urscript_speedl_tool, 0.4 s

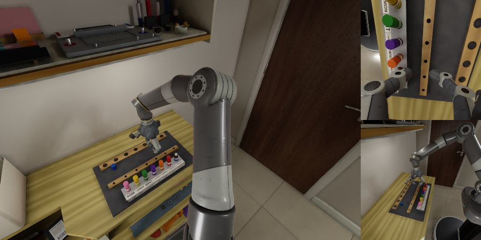R -152 697 595, 5 100 -6, -61 8 79, 35, tips 0 -31 176, 30 124 157, 0 27 179, -30 124 157. Base. Camera 841, 0 65 76, 100 0 0

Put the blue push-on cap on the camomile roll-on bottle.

speedl(in_tool([0.241, 0.127, 0.070, -0.16, 0.01, -0.02]), a=5)
rq_move(196)
set_thumb([0.000, 0.000, 0.000])
set_index([0.000, 0.000, 0.000])
set_middle([0.000, 0.000, 0.000])
set_ring([0.000, 0.000, 0.000])
set_base([0.000, 0.000, 0.000])
